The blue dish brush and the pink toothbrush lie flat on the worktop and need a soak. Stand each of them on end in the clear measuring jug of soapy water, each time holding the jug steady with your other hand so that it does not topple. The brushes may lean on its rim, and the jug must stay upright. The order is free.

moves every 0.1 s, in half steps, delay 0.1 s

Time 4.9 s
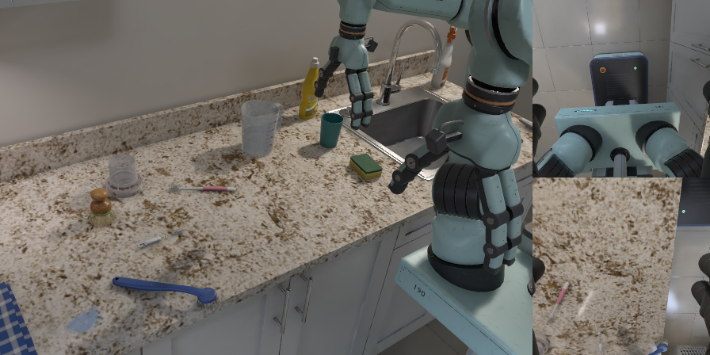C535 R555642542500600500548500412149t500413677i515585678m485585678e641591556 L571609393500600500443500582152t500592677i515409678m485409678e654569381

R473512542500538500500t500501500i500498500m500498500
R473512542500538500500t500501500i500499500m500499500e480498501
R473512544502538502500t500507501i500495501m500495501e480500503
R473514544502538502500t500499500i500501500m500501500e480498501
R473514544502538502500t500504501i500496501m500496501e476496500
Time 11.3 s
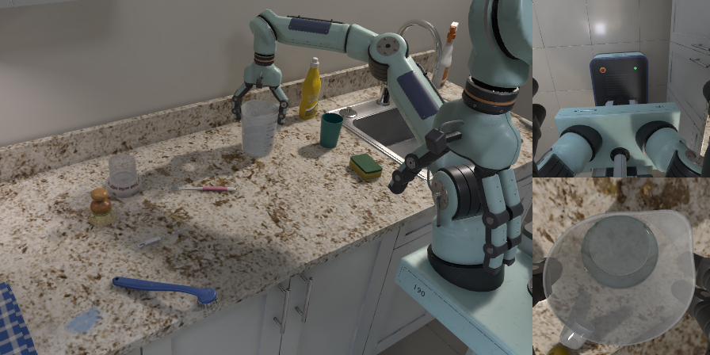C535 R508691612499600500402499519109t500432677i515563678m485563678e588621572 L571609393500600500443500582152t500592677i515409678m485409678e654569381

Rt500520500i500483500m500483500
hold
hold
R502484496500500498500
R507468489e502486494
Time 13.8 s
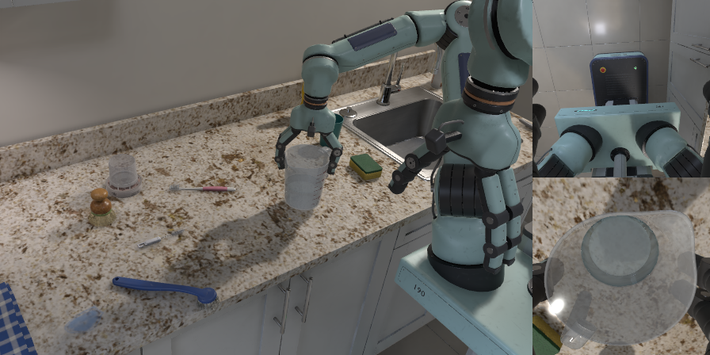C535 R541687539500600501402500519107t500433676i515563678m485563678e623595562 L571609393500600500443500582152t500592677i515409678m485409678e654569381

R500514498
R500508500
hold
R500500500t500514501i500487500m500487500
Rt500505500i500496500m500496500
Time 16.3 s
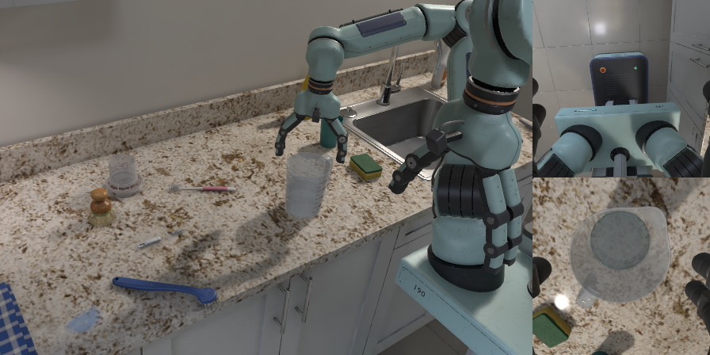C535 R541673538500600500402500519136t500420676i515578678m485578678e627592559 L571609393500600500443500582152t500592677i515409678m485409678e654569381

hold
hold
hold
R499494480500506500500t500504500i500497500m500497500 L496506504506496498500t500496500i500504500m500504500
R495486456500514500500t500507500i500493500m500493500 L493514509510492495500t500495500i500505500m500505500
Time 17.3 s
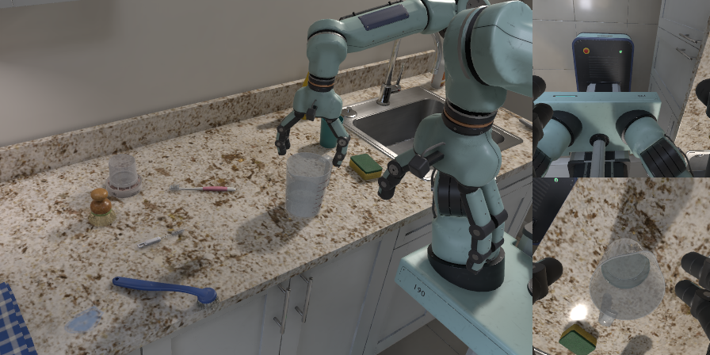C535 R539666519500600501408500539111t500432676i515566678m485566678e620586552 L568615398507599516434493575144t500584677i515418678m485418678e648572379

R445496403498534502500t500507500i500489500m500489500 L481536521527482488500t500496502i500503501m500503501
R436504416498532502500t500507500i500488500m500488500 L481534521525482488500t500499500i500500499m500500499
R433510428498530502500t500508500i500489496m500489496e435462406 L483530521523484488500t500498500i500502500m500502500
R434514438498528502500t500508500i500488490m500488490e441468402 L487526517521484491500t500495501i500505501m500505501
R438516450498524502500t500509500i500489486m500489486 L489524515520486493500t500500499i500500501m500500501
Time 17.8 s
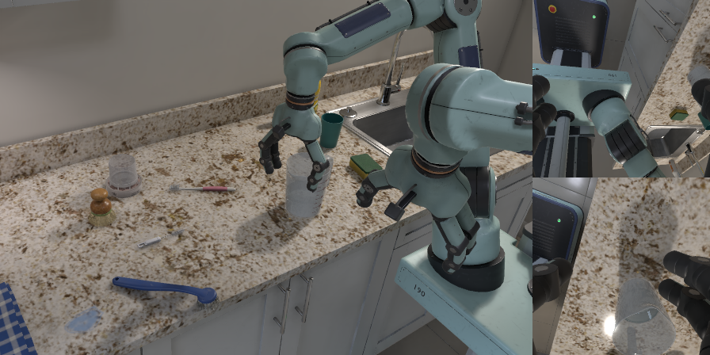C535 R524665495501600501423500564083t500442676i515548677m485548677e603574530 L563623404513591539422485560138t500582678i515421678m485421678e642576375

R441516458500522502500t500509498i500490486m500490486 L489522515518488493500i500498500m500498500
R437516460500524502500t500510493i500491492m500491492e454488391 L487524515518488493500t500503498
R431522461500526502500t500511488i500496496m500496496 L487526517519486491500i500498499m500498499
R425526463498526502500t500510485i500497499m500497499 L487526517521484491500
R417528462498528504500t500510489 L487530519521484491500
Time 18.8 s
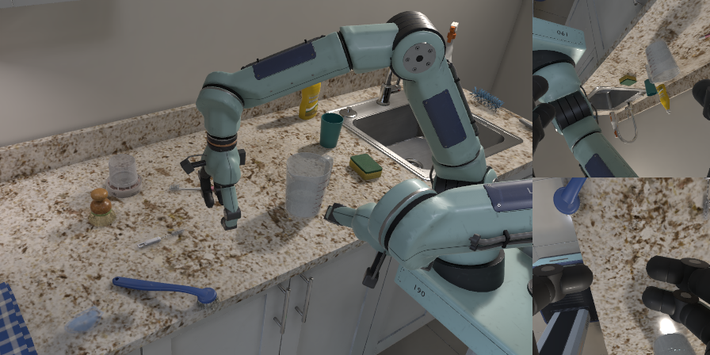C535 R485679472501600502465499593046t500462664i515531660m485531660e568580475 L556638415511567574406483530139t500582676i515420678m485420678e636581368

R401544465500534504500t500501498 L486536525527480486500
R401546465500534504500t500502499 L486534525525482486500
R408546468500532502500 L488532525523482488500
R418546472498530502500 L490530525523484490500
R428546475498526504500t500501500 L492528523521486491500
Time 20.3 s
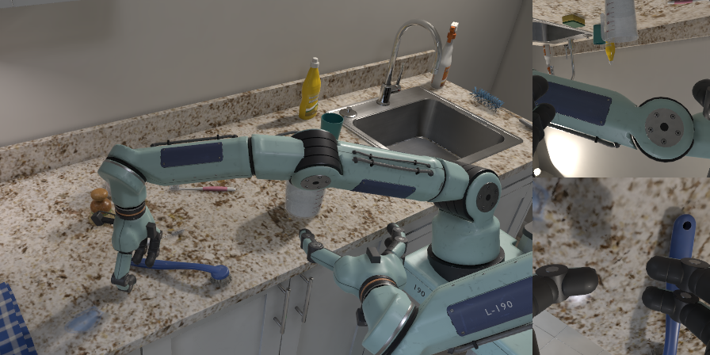C535 R444710455501600502523498597040t500468659i515531660m485531660e532633461 L550654431493526596400500493140t500582676i515419678m485419678e629588362

R500500500
L500502502
R500500504 L499510516
R503498510 L498518536
R505498518502498500500 L496530560
R507496520 L495540577
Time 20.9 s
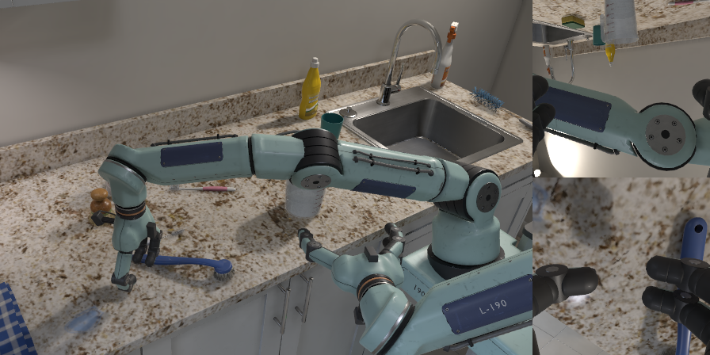C535 R444710456501600502523498597040t500468659i515531660m485531660e532632461 L549656434494526596400500493140t500582676i515419678m485419678e628589364

R508496524500498500500 L494546585500498500500
R510498523500498500500 L494548591
R510498525500498500500 L494548593
R508496524500498500500 L494548591
R508496524500496500500 L494550589
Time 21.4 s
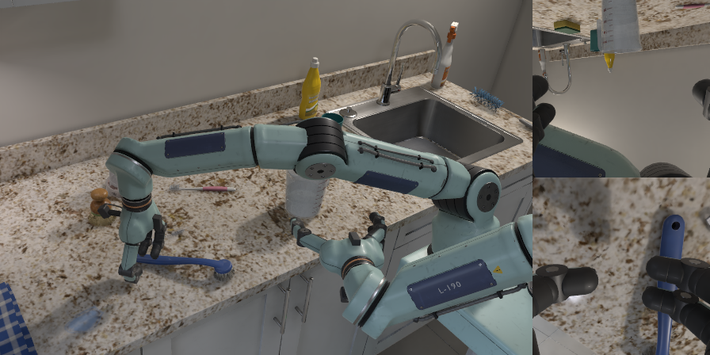C535 R447710462501600502521498598040t500468659i515531660m485531660e534626462 L548668456494526596400500493140t500582676i515419678m485419678e619593374

R510498523 L492550591
R510498525502498500500 L492548591
R508498526502498500500 L494548591
R508498526 L494548591
R508500524500498500500 L492548591
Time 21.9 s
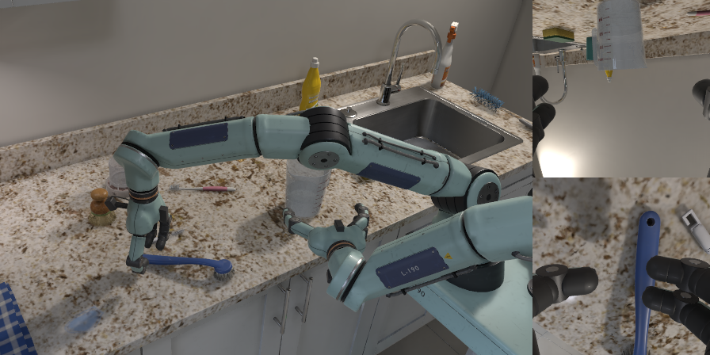C535 R448709469500600503519497598040t500468659i515531660m485531660e535622464 L546681480494526596400500493140t500582676i515419678m485419678e609601387

R507502522500498500500 L492548587
R507504522500498500500 L494544583
R505506514 L494536565
R502508506500498500500 L497526546
L498512522
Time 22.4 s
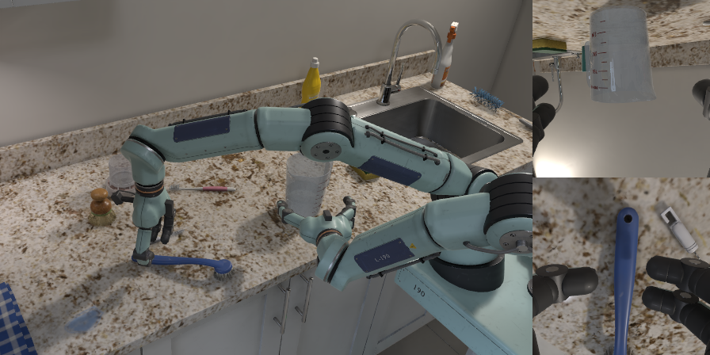C535 R450710474500600502517498598040t500468659i515531660m485531660e536619467 L544693502494526596400500493140t500582676i515419678m485419678e601612401

R502502500 L498504506
hold
hold
hold
R500502500
R500506500
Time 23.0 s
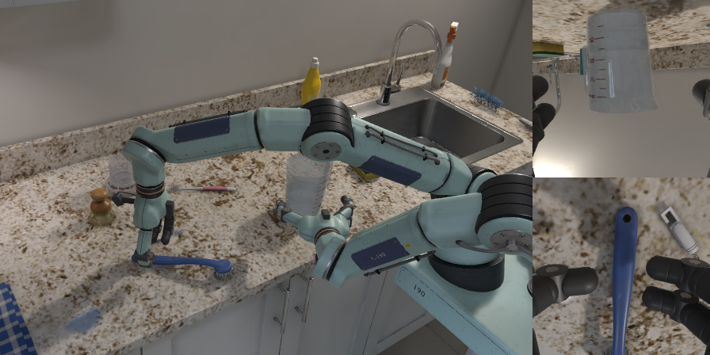C535 R450711474500600503517497599040t500468659i515531660m485531660e536619467 L543695505493526596400500493140t500582676i515419678m485419678e601614403

R500510502
R500512502
R502512502502502500500
R502510502
R500510502
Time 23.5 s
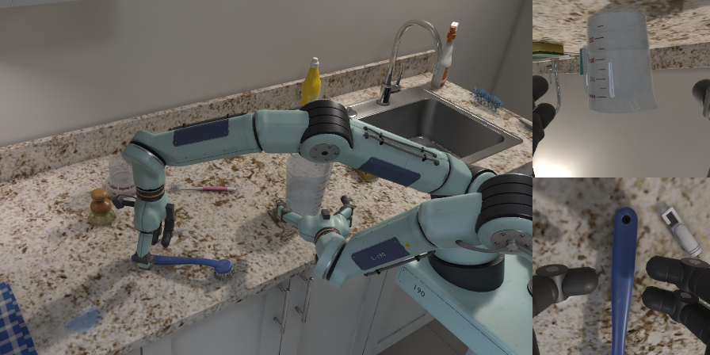C535 R450713475500600503517497598040t500468659i515531660m485531660e536620466 L543695505493526596400500493140t500582676i515419678m485419678e601614403

R500510502
R500512502
R502512502
R502512502
R500510502
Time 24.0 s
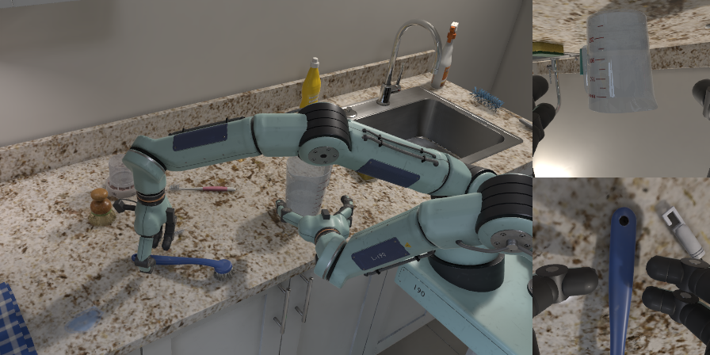C535 R451716475500600503518497598040t500468659i515531660m485531660e535621466 L543695505493526596400500493140t500582676i515419678m485419678e601614403

R500510500
R500510500
R500512500
R500512500
R500512500
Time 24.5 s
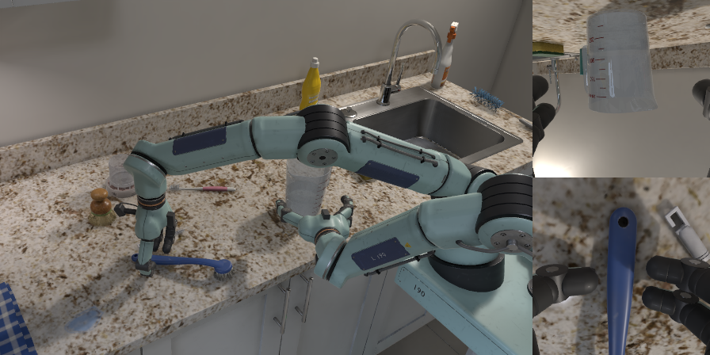C535 R451719476500600503518497598040t500468659i515531660m485531660e535622466 L543695505493526596400500493140t500582676i515419678m485419678e601614403

R500512500
R500510500
R500510500
R500500500
hold
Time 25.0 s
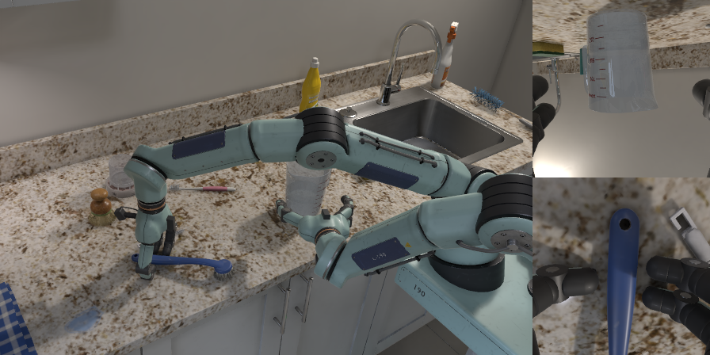C535 R450722475500600503517497598039t500469658i515531660m485530660e534624466 L544694505493526596400500493140t500582676i515419678m485419678e601614403

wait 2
Rt500499501
hold
Rt500502501i500497500m500497500
R502500500t500505500i500495500m500495500
Ri500495500m500495500
R500500502i500495500m500495500
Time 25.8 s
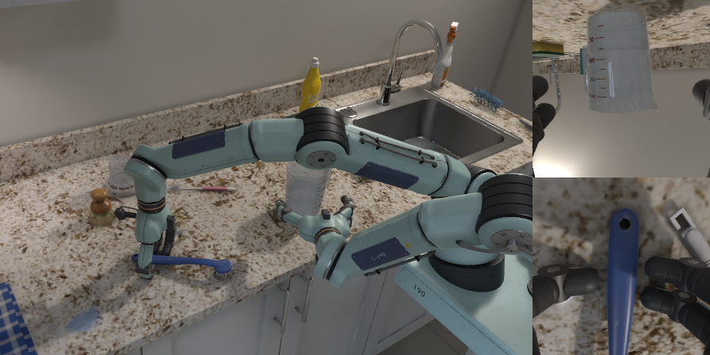C535 R451721475500600503518497598035t500470659i515528660m485528660e534623466 L543695505493526596400500493140t500582676i515419678m485419678e601614403

Rt500502500i500495500m500495500
Rt500502500i500495500m500495500
Rt500503500i500495500m500495500
Rt500504500i500495500m500495500
Rt500499500i500495500m500498500
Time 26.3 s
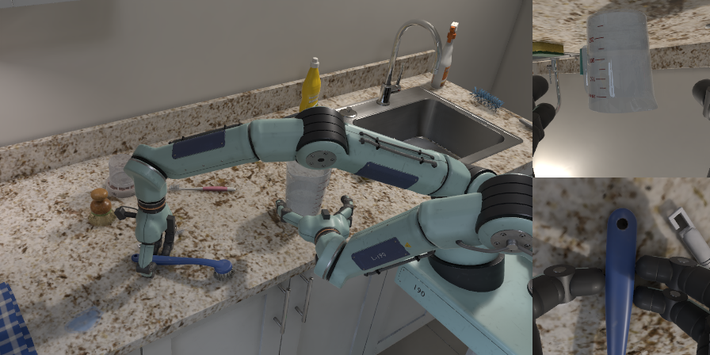C535 R451721476500600503518497598024t500475658i515521660m485521660e534623466 L543695505493526596400500493140t500582676i515419678m485419678e601614403

Rt500502499i500498499m500498499
Rt500507497i500495497m500495497
Rt500512494i500492495m500491495
hold
Rt500512495i500490496m500489496
hold
Rm500490496
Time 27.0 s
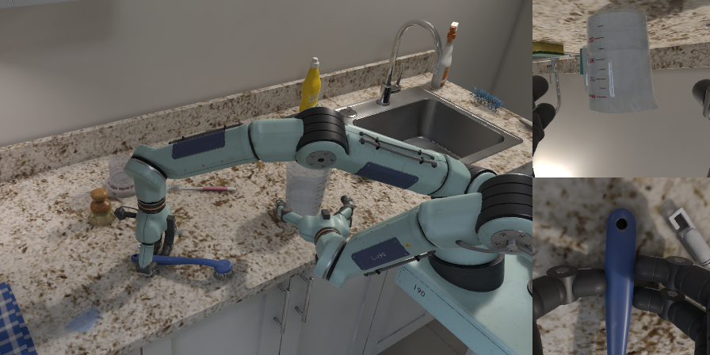C535 R451722476500600503518497598019t500477658i515518660m485519659e534623466 L543695505493526596400500493140t500582676i515419678m485419678e601614403

hold
hold
R500492500 L501502508
R500482500 L500506522
R500472500 L499510540
R502464500 L500514554
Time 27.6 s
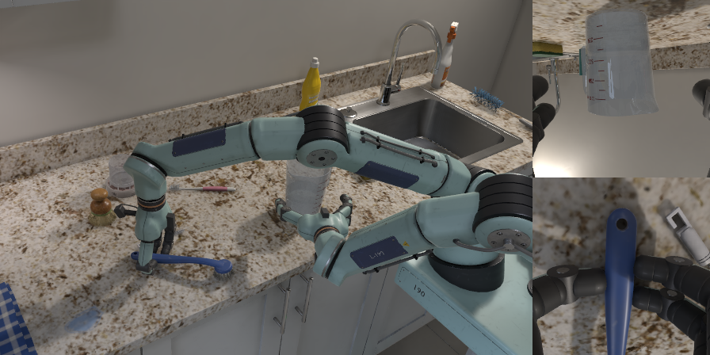C535 R450719476500600503518497598019t500477658i515518660m485519660e535623466 L543695508493526596400500493140t500582676i515419678m485419678e600614404

R508450503 L498516562
R517434509 L496518564
R527426514498496502500 L499516568
R537424516494492504500 L497518568t500498500
R543424519491486511500 L498516562t500495500i500504500m500504500
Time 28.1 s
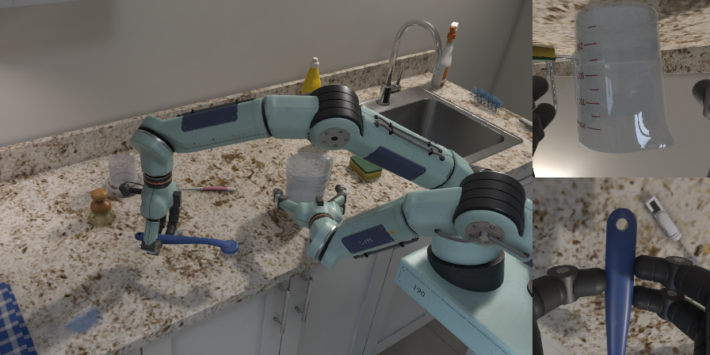C535 R454704478498600502516498599019t500477658i515518660m485519660e540612468 L542700525494526596400500493139t500582676i515419678m485419678e599621416

R546426523489478517500 L497514550t500494500i500505500m500505500
R548430525489474519500e577406547 L499508538t500496500
R548432523487474519500e578416555 L500506528i500504500m500504500
R548434525487474519500 L499504516t500499500i500503500m500503500
R548436525487474521500 Lt500502500i500500499m500500499
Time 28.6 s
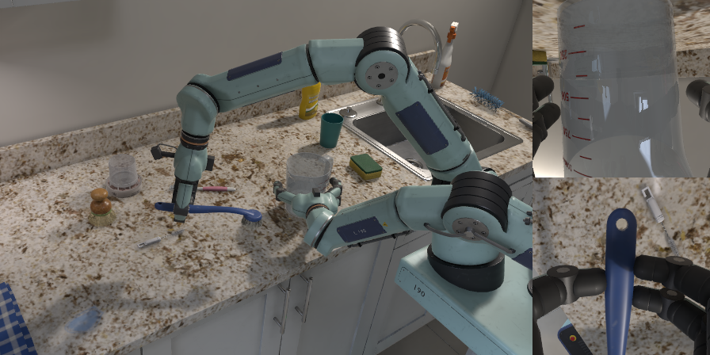C535 R466685483483598490495510599019t500477658i515518660m485519660e558587479 L542703536493526596400500493127t500575676i515426678m485426678e599627425

R550436525485474521500 Lt500498501i500503500m500503500
R552434525485474521500 Lt500499500
R552436529485472521500 Lt500495500i500506500m500506500
R554438530485472521500 Li500505500m500505500
R556438530485472521500 Lt500496500i500505500m500505500
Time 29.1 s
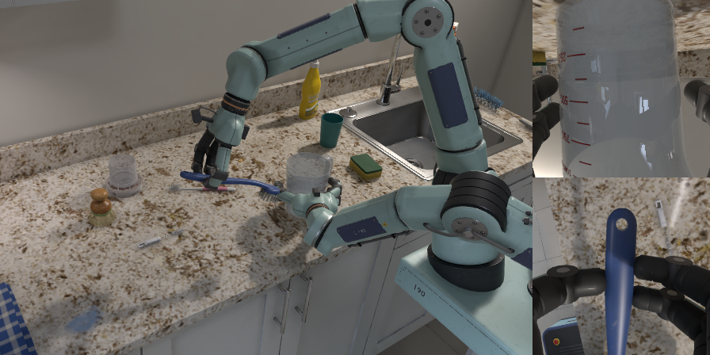C535 R479668490468590471468518593019t500477658i515518660m485519660e581573503 L542703536493526596400500493119t500572677i515431678m485431678e598628425

R558440530485472521500 Li500505500m500505500
R558442530485472521500 Lt500497500i500505500m500505500
R560446532485472521500 Lt500497500i500505500m500505500
R562450534485472519500 Lt500496500i500501500m500500501
R564454534485472521500e575520569 Lt500496500m500499500
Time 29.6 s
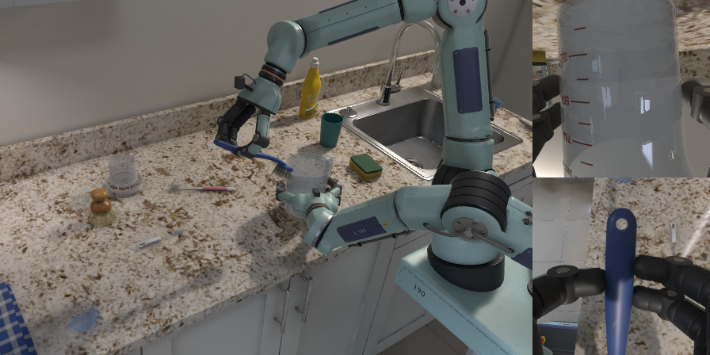C535 R494653498460577451442519579019t500477658i515518660m485519660e604571524 L542703536493526596400500493109t500568677i515437678m485436678e599628425

R566458534485472521500e573528571 Lt500496500m500499500
R569462535485472521500e571534571 Lt500499500i500503500m500502500
R569466537485472521500 Lt500495501i500508501m500506501
R571472537485472521500 Lt500490501i500511501m500510501
R573476539485472521500 Lt500488500i500511500m500510500
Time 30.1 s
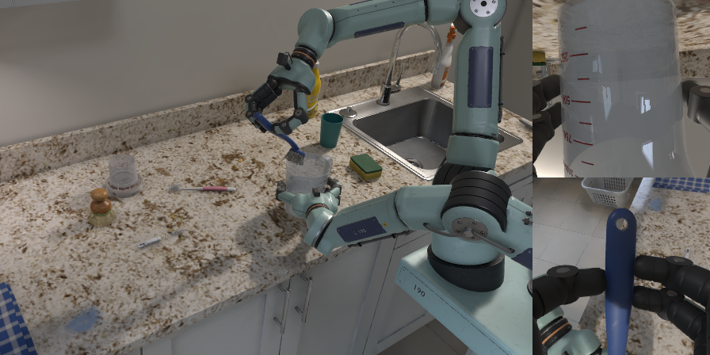C535 R512642507460561432421514559019t500477658i515518660m485519660e624579543 L542703536493526596400500493106t500566677i515438678m485436678e599628425

R575478539485472521500 Lt500487500i500511500m500510500
R573480537487472519500 Li500511500
R569484537487472519500t500511495i500490495m500489494
R558492532489476517500 Lm500509500
R544500523491480513500
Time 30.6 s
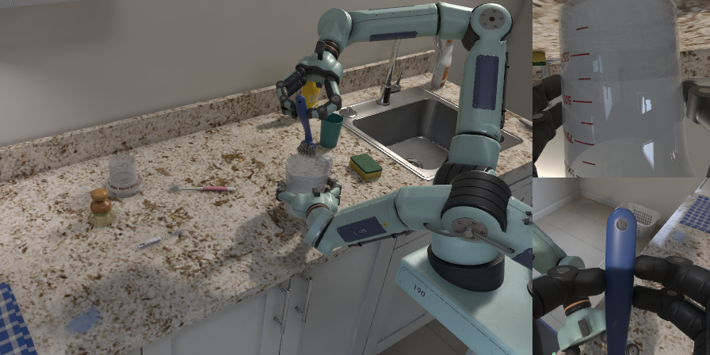C535 R531637517468544416407502537019t500477658i515518660m485519660e640595560 L542703536493526596400500493104t500565677i515439678m485438678e599628425

R525504512494486506500
hold
R502500500
hold
hold
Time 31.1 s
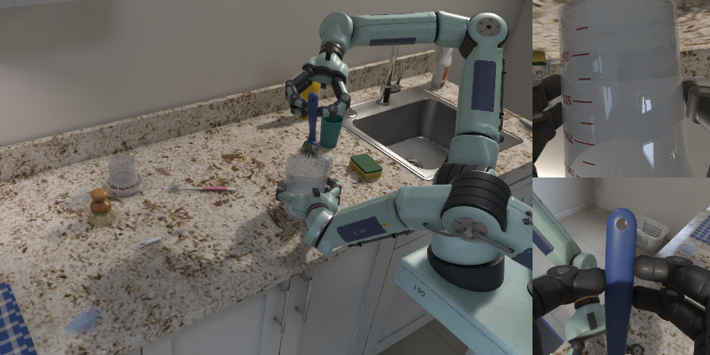C535 R536637519472540413405499530019t500477658i515518660m485519660e642602566 L542703536493526596400500493104t500565677i515439678m485438678e599628425

R500516502
R500538502
R502562504500500502500
R502578506502500502500
R503586508
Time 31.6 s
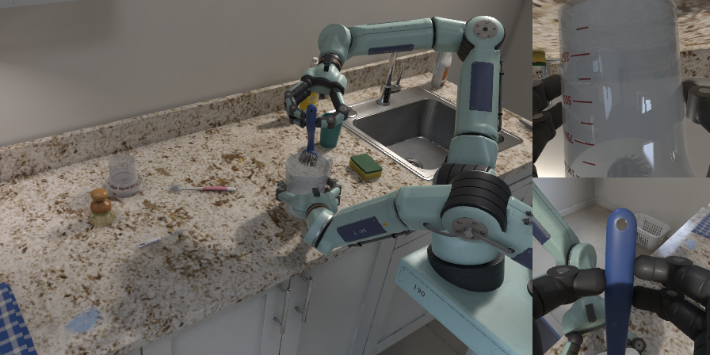C535 R536647520472540413405499530019t500477658i515518660m485519660e642605568 L542703536493526596400500493104t500565677i515439678m485438678e599628425

R503590508e496542528
R503588508e496544528
R503582508e494536522
R502570506
R502558504
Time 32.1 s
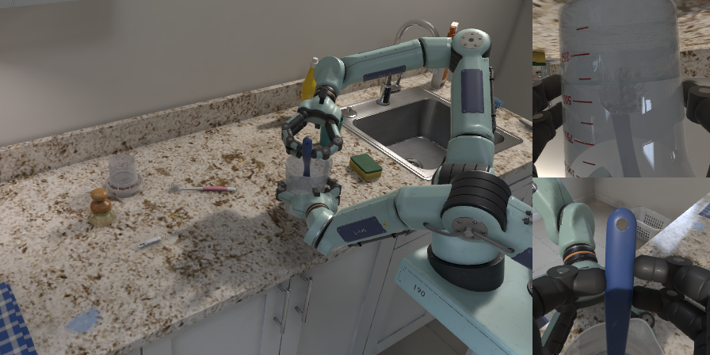C535 R536670522472540412404499530019t500477658i515518660m485519660e641616575 L542703536493526596400500493104t500565677i515439678m485438678e599628425

R502542504
R500530502
R500516500
Rt500508496i500492496m500492496
Rt500503499i500497499m500497499
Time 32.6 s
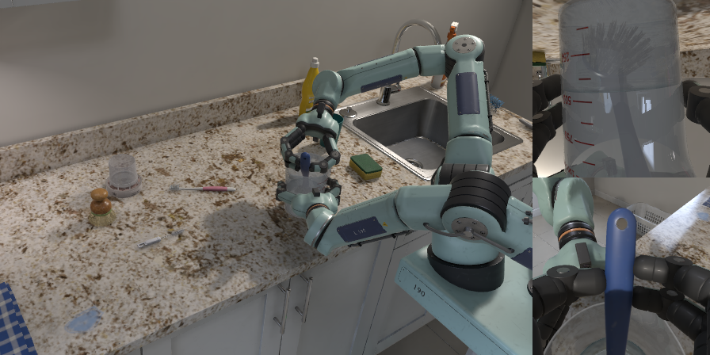C535 R536678522472540413405499530019t500477658i515518660m485518660e639621578 L542703536493526596400500493104t500565677i515439678m485438678e599628425

Rt500499500i500501500m500500501
R500500500500500502500m500501500
hold
Rt500500499i500501499m500501499
Rt500497500i500503500m500503500 Lt500485500i500512500m500511500
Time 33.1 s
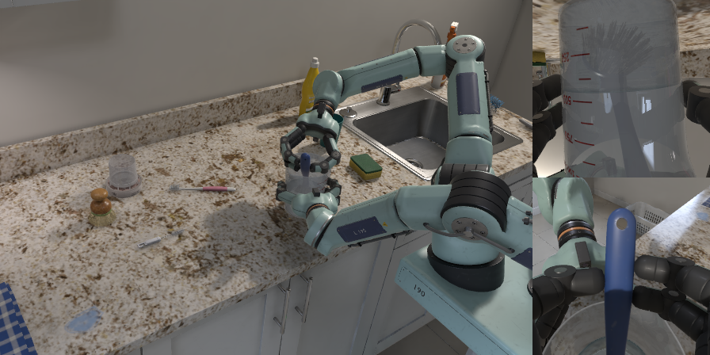C535 R536678522472540413405498530023t500475658i515520660m485520660e640621578 L542703536493526596400500493104t500565677i515439678m485438678e599628425

Rt500493500i500509500m500508500
Rt500492500i500509500m500510500
Rt500496500m500507500
Rt500500501m500503500
hold
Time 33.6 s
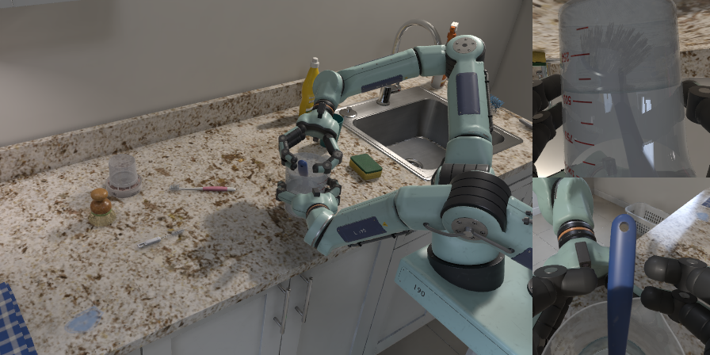C535 R536678522472540413405498530039t500468658i515529660m485530660e640621578 L542703536493526596400500493104t500565677i515439678m485438678e599628425

Rt500501500
hold
hold
hold
R503490508504494502500
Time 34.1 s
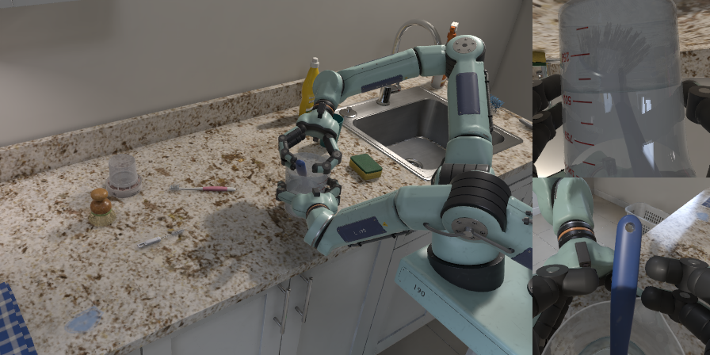C535 R536678522472540413405498530038t500469658i515530660m485530660e640621578 L542703536493526596400500493104t500565677i515439678m485438678e599628425

R505482520508488505500
R506472532513480509500
R507466540515474513500
R499462544517470515500
R487460545519470515500t500502500i500498500m500498500
